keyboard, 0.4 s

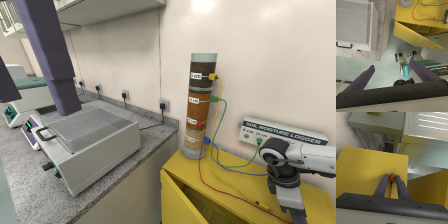R 403 472 197, 41 87 -29, -58 0 -82, 31. L -193 59 173, 0 100 0, 94 0 -33, 128. Base. Camera 489, 0 42 91, 100 0 0

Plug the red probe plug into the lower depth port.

R> x31
